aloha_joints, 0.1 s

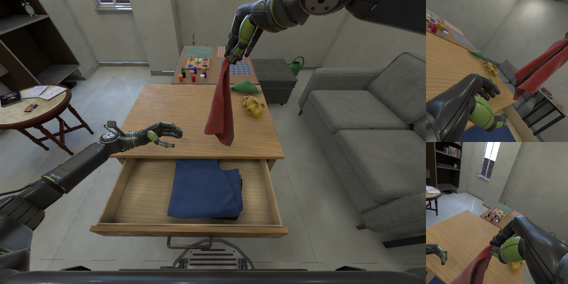R joints 126 40 -98 106 82 -54 72, 516 -44 1175, 19 37 -91, 95 16 26, 0, tips 15 36 125, 22 51 126, 5 51 127, -13 47 122, -27 49 109. L joints 37 49 -50 80 150 -51 -18, 490 143 888, -33 -93 -18, -94 35 -8, 46, tips 15 -16 124, 21 -77 125, 4 -78 126, -12 -77 122, -28 -80 109. Torso joints 370. Base. Head 0 50. Camera 100 1 1334, 64 0 -77, 0 -100 0
[0.648, 0.858, -0.871, 1.391, 2.614, -0.887, -0.308, 0.48, 0.015, -0.016, 0.124, 0.021, -0.077, 0.125, 0.004, -0.078, 0.126, -0.012, -0.077, 0.122, -0.028, -0.080, 0.109, 2.201, 0.692, -1.718, 1.856, 1.435, -0.948, 1.249, 0.00, 0.015, 0.036, 0.125, 0.022, 0.051, 0.126, 0.005, 0.051, 0.127, -0.013, 0.047, 0.122, -0.027, 0.049, 0.109, 0.370, 0.000, 0.000, 0.000, 0.000, 0.873]

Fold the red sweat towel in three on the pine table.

[0.647, 0.858, -0.871, 1.391, 2.614, -0.887, -0.308, 0.49, 0.015, -0.016, 0.124, 0.021, -0.077, 0.125, 0.003, -0.077, 0.125, -0.012, -0.078, 0.122, -0.028, -0.079, 0.109, 2.201, 0.692, -1.718, 1.856, 1.435, -0.948, 1.249, 0.00, 0.020, 0.075, 0.105, 0.018, 0.028, 0.115, 0.005, 0.038, 0.120, -0.013, 0.047, 0.122, -0.027, 0.049, 0.109, 0.370, 0.000, 0.000, 0.000, 0.000, 0.873]
